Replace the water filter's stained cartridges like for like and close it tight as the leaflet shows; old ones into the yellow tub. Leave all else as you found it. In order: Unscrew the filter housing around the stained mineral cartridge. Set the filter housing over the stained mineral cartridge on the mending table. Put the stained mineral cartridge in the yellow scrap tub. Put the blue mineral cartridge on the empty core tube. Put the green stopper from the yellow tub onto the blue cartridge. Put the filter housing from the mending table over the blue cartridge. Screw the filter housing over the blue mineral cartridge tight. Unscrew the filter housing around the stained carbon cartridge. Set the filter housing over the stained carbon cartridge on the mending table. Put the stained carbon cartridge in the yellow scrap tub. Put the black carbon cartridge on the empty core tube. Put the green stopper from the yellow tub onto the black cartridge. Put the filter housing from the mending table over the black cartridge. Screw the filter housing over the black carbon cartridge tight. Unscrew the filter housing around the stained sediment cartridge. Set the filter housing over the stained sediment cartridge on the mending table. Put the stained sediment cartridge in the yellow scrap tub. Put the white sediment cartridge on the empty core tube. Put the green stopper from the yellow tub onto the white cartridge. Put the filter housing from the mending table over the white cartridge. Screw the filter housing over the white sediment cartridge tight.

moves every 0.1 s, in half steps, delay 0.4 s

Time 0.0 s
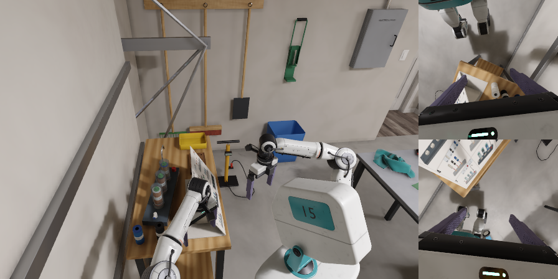C534 R556708449500600500578500562128e630654441 L489721402500600500422500437128e466666331

hold
R500496500 L500496500
R500486500e500486500 L500486500e500486500
R500474500e500470500 L500472500e500470500
R500462500e500460500 L500460500e500460500
R501452498e498458499 L500452500e502458501
R500448500e498458499 L500450500e502456501
R500454500e500458500 L500456500e500458500
R500458500e500458500 L500456500e500458500
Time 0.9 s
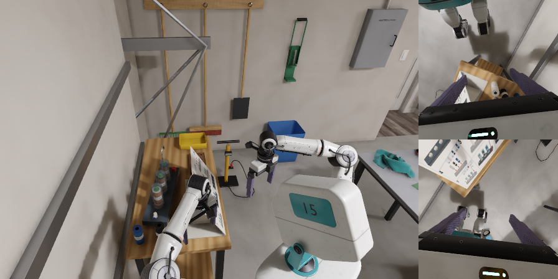C534 R556703450500600500578500562128e629648441 L488715402500600500422500437128e466661331

R500458500e500458500 L500458500e500458500
R500458500e500458500 L500458500e500458500
R500460500e500458500 L500462500e500458500
R500460500e500458500 L500460500e500458500
R500460500e500458500 L500458500e500458500
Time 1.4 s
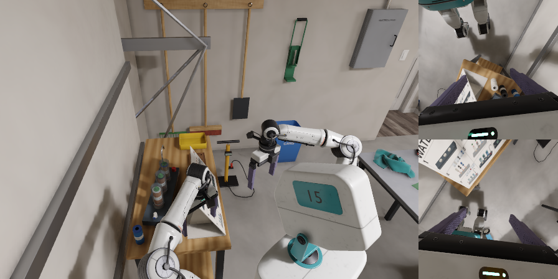C534 R556690449500600500578500562128e629636440 L488702402500600500422500437128e466649332

R500460500e500460500 L500458500e500460500
R500460500e500460500 L500462500e500462500
R500464500e499462502 L500466500e498462499
R500474500e500462503 L500474500e496464499
R500488500 L500486500e497478500
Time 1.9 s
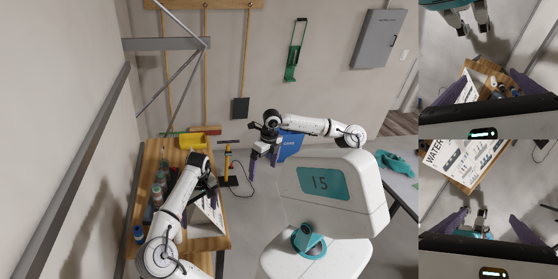C534 R556678449500600500578500562128e629625440 L488690402500600500422500437128e466637331

hold
hold
hold
hold
R507478490
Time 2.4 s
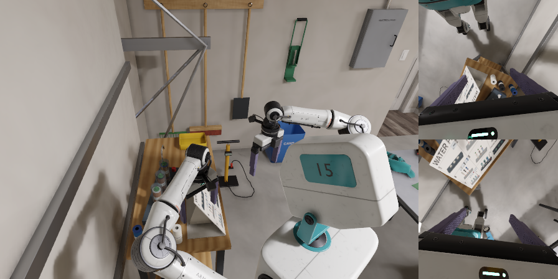C534 R556673449500600500578500562128e630618441 L489685402500600500422500437128e466630331

R516456482
R525432469
R532414462e513478468
R533408460e511474461
R533412460e505476465
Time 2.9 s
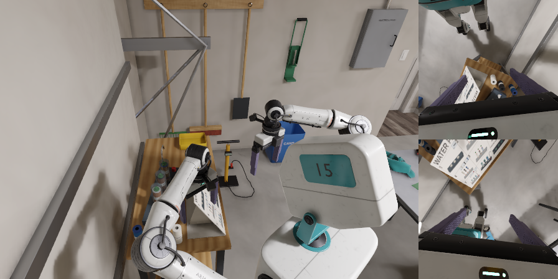C534 R558668447500600500578500562128e631617439 L488685402500600500422500437128e466630331

R526432467e500482473
R518454478e498488482
R509476491
hold
R500500500
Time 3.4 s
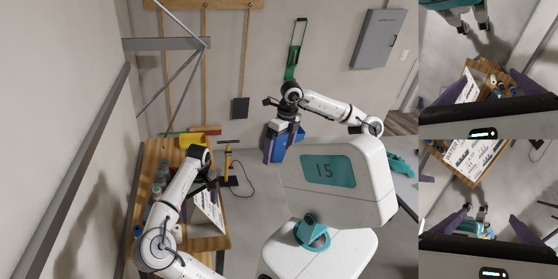C534 R566646437499600500578500562128e633611431 L489685402500600500422500437128e466630331

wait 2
B500500496
B500500488
B500500480
L502500501 B500500472
B500500464
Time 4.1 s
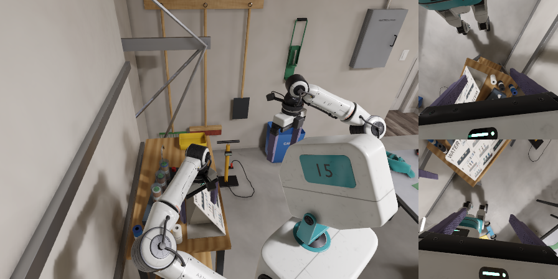C534 R567642436500600500578500562128e633610429 L489685402500600500422500437128e466630332

B500500456
L502500501 B500500450
R502500501 B500500444
B500500438
R503500499 B500500432
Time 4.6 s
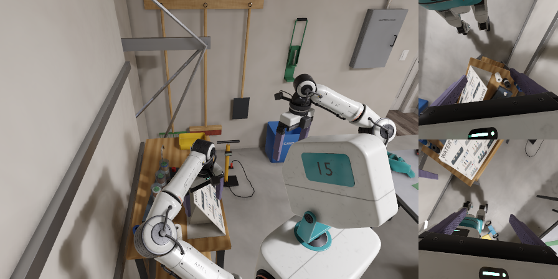C534 R577643437500600500584500554128e643610423 L495685411500600500416500446128e465630346

B500500428
L502500501 B500500425
B500500422
B500500419
B500500418
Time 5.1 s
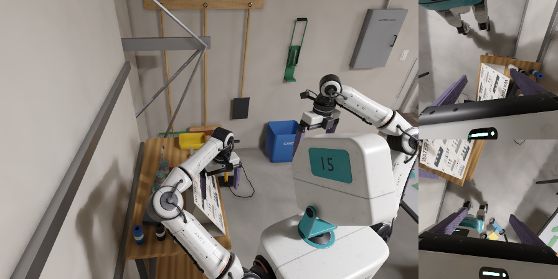C534 R599643435500600500594500533128e661610405 L514685430500600500406500467128e470630374

B500500418
B500500419
B500500421
B500500423
B500500426
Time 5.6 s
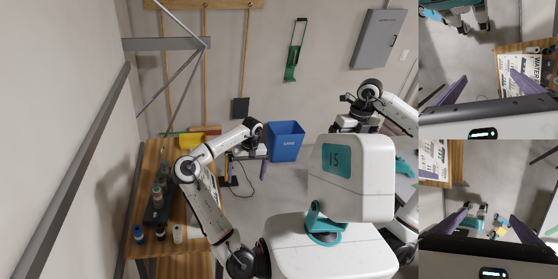C534 R626643425500600500600500503128e677610378 L544685446500600500400500497128e485630407

B500500429
B500500434
B500500440
B500500446
L498500501 B500500452
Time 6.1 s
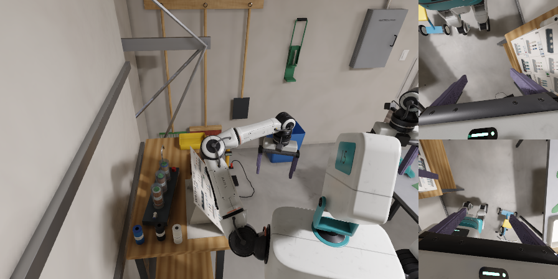C534 R649643409500600500596500473128e683610349 L576685452500600500404500526128e507630432

R498500501 B500500459
B500500466
B500500474
L498500501 B500500483
R499500503 B500500491
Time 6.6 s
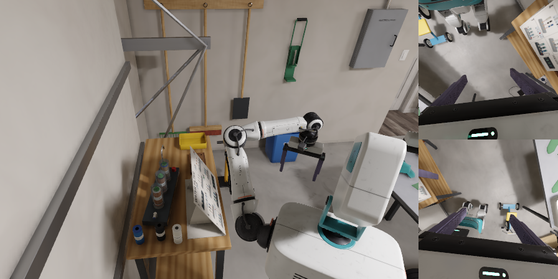C534 R661643393500600500589500453128e682610328 L599685451500600500411500546128e527630445

B501500498
B505500503
B510500506
B515500509
B520500512
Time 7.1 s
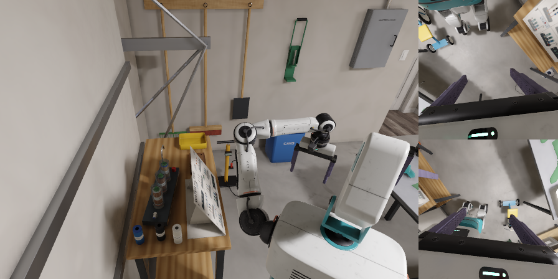C534 R665643387500600500585500447128e681610323 L607685450500600500415500552128e532630448

B525500515
B530501518
B534501521
L498500501 B539501524
L498500501 B543501526
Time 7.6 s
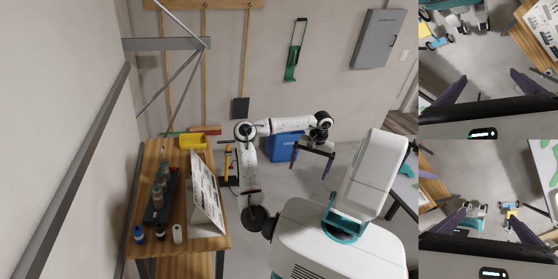C534 R667643396500600500587500450128e686610335 L607685457500600500413500550128e533630453

B547501529
B551501531
B554502533
R499500503 B558502535
B561502538
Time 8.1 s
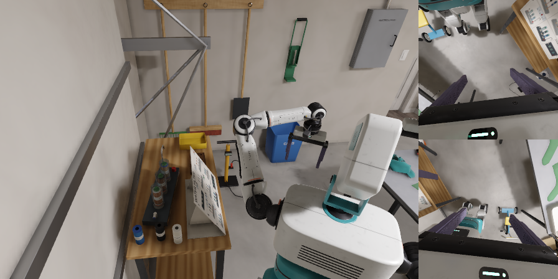C534 R672643422500600500591500458128e697610364 L607685477500600500409500542128e533630468

B564502539
B566503540
B568503542
B570503543
L498500501 B571503544
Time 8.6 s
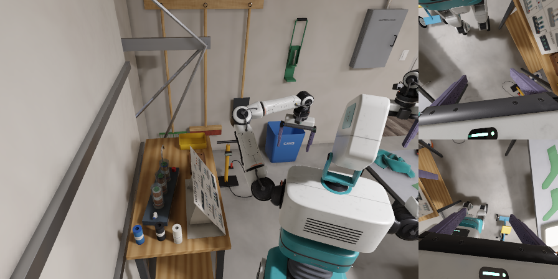C534 R675642462500600500596500471128e708610409 L603685507500600500404500529128e532630489

B572503544
B573503545
B574503545
B574503545
B573503545
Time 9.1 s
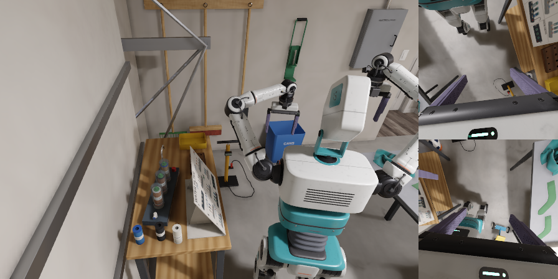C534 R672643510500600500599500487128e713610463 L593685543500600500401500513128e525630513

B572503545
B571503544
B570503543
B569502541
B567502540
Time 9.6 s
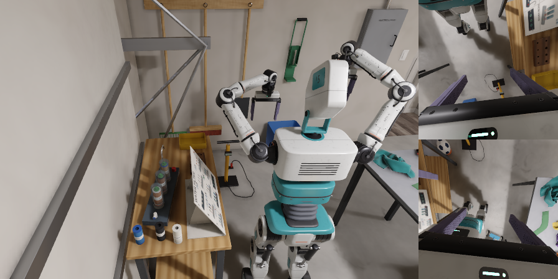C534 R660643559500600500600500504128e708610521 L577685578500600500400500496128e515630537

B564502539
B561502538
B558502536
B555502534
B551502531
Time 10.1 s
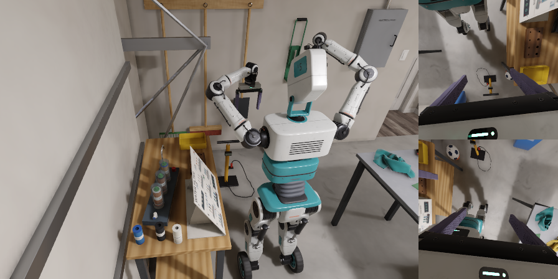C534 R641643603500600500598500520128e696610572 L556685608500600500402500480128e502630557

B548501529
B544501527
B539501524
B535501521
B530500519
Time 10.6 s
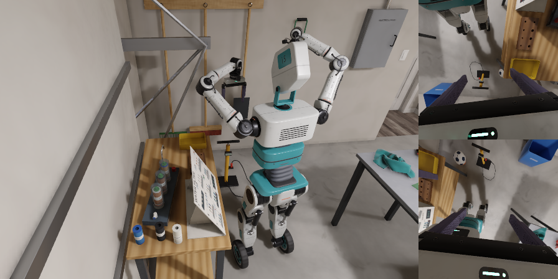C534 R621643635500600500595500533128e680610611 L536685630500600500406500467128e490630572

B526500516
R503500499 L502500501 B521500513
B516500510
B510500506
B505500503
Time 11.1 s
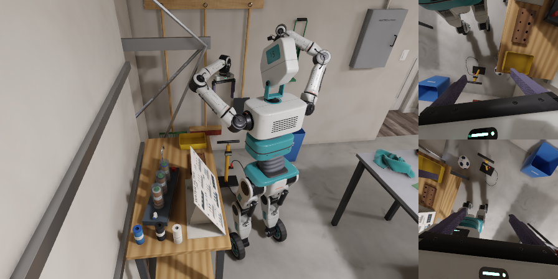C534 R606643655500600500591500540128e667610634 L521685642500600500409500459128e481630580

B502500504
B500500512
B500500524
B500500537
L499500497 B500500549
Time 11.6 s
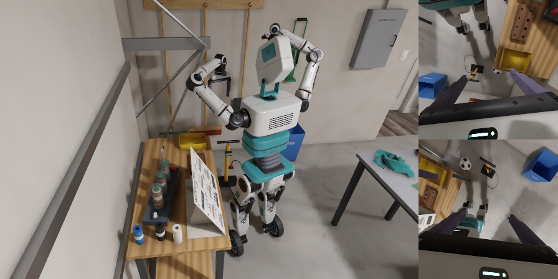C534 R601643661500600500590500543128e664610640 L517685646500600500410500457128e479630582

R498500499 L499500497 B500500558
B500500565
R498500499 L498500499 B500500571
B500500574
B500500575
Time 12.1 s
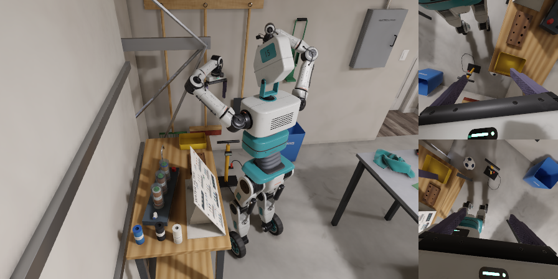C534 R589643661500600500584500554128e652610650 L507685635500600500416500445128e478630564

B500500574
B500500571
B500500564
B500500556
B500500547
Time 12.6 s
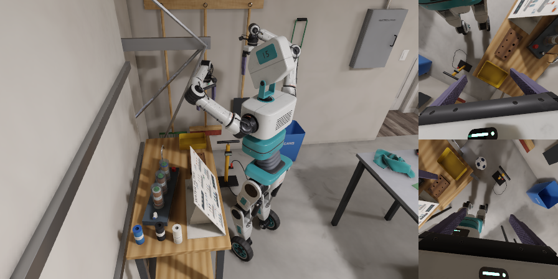C534 R563643656500600500566500575128e626610662 L492685608500600500435500424128e483631531

L501500502 B500500536
R501500502 B500500523
B500500510
R502500503 L502500503
hold
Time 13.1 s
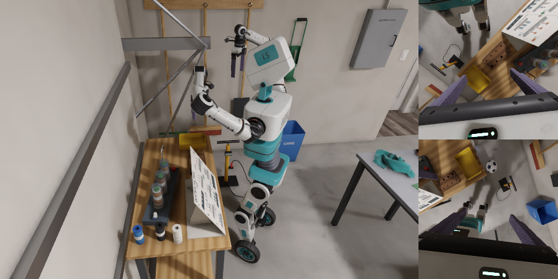C534 R544643647500600500548500588128e606610667 L485685585500600501453501412128e492631510

hold
hold
E501500
E514504
E542513
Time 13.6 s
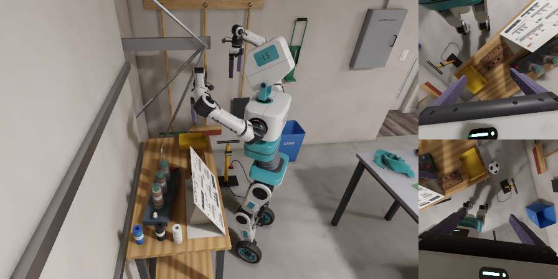C534 R542643646500600500545500589128e605610667 L485685582500600500455500411128e493630509

E575523
E602532
E613535
E605532
E578524
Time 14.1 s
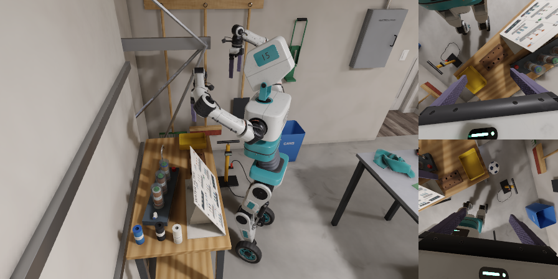C534 R542643646500600500545500589128e605610667 L485685582500600500455500411128e493630509

hold
hold
hold
hold
hold
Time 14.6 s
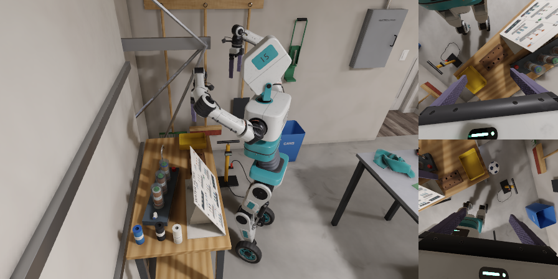C534 R542643646500600500545500589128e605610667 L485685582500600500455500411128e493630508

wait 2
L486510484500498500460
L470524468500496500460
L453536449500494500460
L438546435500490500500
L434550426500490500469e498534441
